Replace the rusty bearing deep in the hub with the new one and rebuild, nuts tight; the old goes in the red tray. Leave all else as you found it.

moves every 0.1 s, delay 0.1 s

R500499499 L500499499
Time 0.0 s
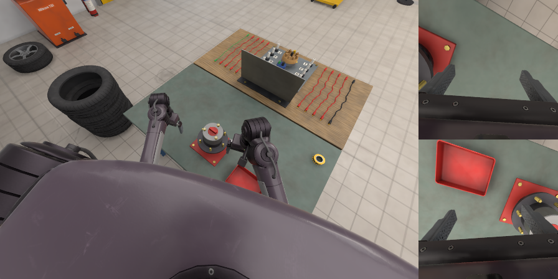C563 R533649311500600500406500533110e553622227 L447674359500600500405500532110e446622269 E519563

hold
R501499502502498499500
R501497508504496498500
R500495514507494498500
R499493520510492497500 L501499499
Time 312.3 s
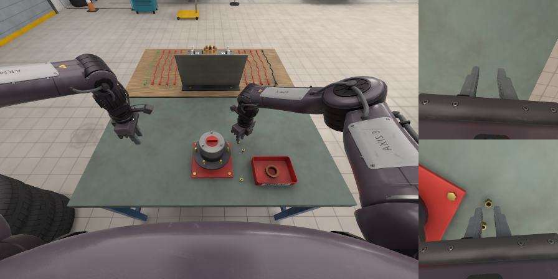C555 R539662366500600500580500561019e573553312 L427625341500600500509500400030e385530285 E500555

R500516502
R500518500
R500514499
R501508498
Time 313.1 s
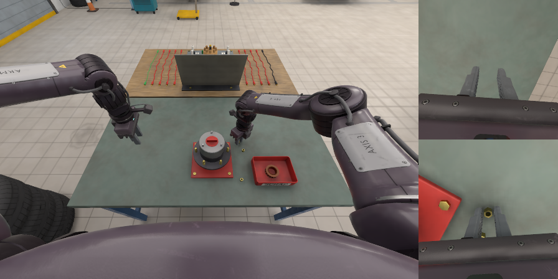C555 R538669367500600500580500561019e570558312 L427625341500600500509500400030e385530285 E500555

hold
hold
hold
hold
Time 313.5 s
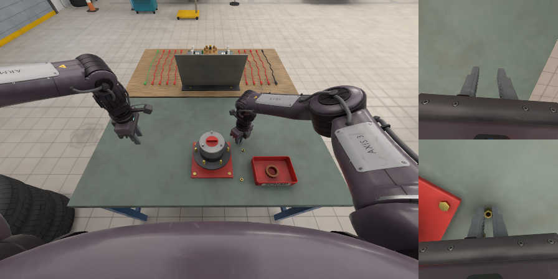C555 R538669367500600500580500560012e569559312 L427625341500600500509500400030e386530285 E500555

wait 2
R500487498500497500500
R499474498500493500500
R495459497500483501500
R489449494500473501500
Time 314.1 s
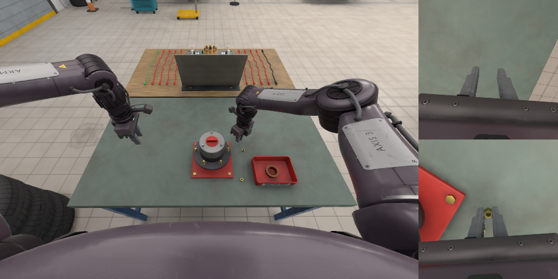C555 R538662367500600500575500567012e571555312 L427625341500600500509500400030e386530285 E500555

R480445490500465500500
R472447487499460500500
R466450485499456500500
R461454484500454500500e476462496
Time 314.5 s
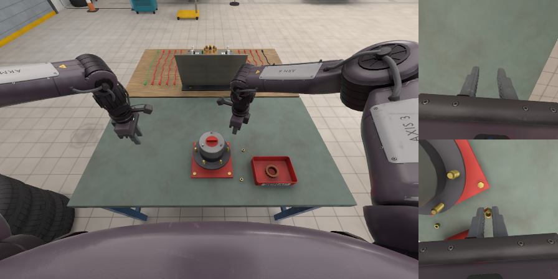C555 R527639363500600500528500596012e572537311 L427625341500600500509500400030e385530285 E500555

R458459482500451500500
R457464481500448500500
R461472483499448500500
R468480486499452500500
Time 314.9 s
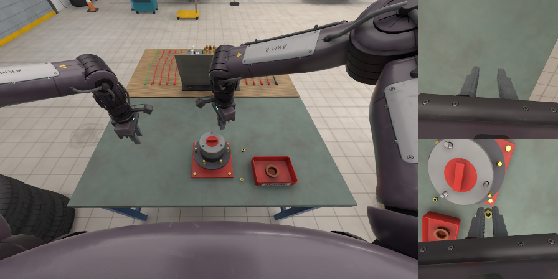C555 R509622356500600500453500588012e562521309 L427625342500600500509500400030e386530285 E500555

R480489491500463501500
R492496495500475501500
R499500498500487501500
hold
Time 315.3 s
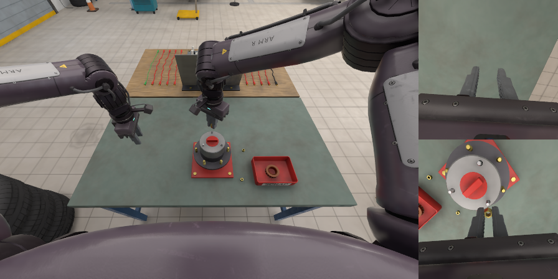C555 R501618353500600500417500555012e554515306 L427625342500600500509500400030e386530285 E500555

R501499499500500500500
hold
R500500499
R501505498
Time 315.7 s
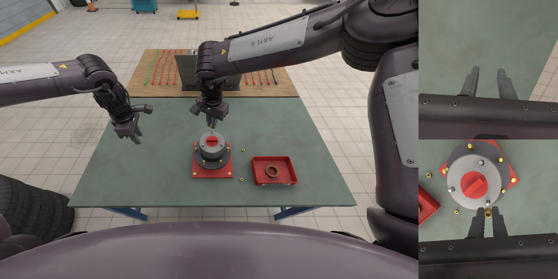C555 R501618353500600500416500554012e553515306 L427625342500600500509500400030e386530285 E500555

R501510498
R501511498
R502511498
R502511498
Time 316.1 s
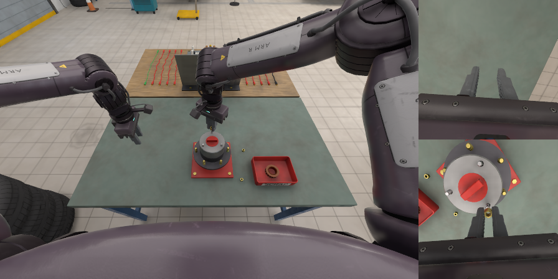C555 R501622352500600500416500554012e553517307 L427625342500600500509500400030e386530285 E500555

R501511498
R501510499
R501508499500504500500
R501504499500523500500
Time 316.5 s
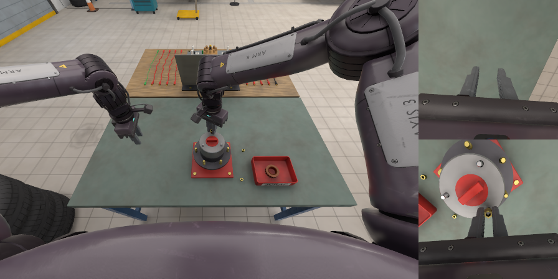C555 R501627352500600500416500555012e552519308 L427625342500600500509500400030e386530285 E500555

R500501499500543500500
R500501499500553500500
R500501499501555500500
R501501498501555500500
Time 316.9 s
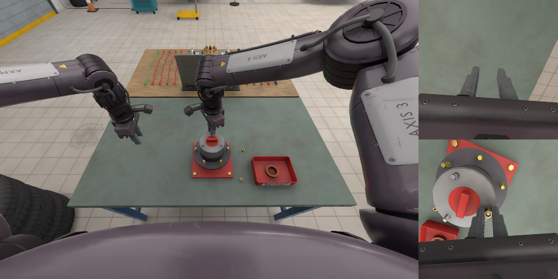C555 R501627353500600500466500594012e555524310 L427625342500600500509500400030e386530285 E500555

R501501498500556500500
R501501498500556500500
R500501498501555500500
R500501498500555500500e501513503
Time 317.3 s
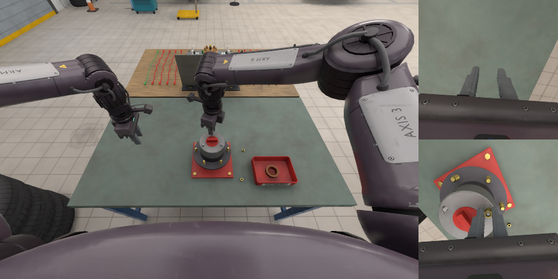C555 R501627353500600500547500588012e558531312 L427625342500600500509500400030e386530285 E500555

R500501498500555500500e499505501
R500501498500556500500e498501500
R500501498500555500500
R500501497500555500500e498504501
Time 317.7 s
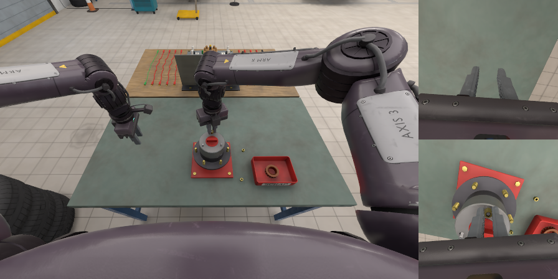C555 R501627353500600500597500525012e559533313 L427625342500600500509500400030e386530285 E500555

R500501497500555500500e497500500
R500501497500555500500e497500500
R500501497500556500500e495502501
R500501497500555500500e497503501
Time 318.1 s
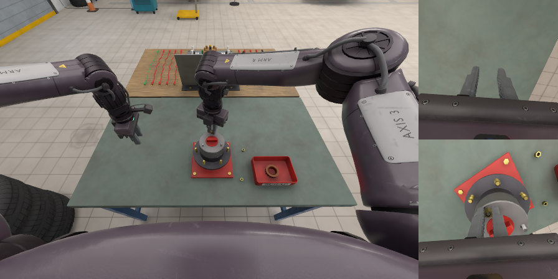C555 R501627353500600500584500445012e559534312 L427625342500600500509500400030e386530285 E500555

R499501498500555500500e496503501
R499501498500555500500e496503501
R499501498500555500500e496503501
R499501498500555500500e496503501
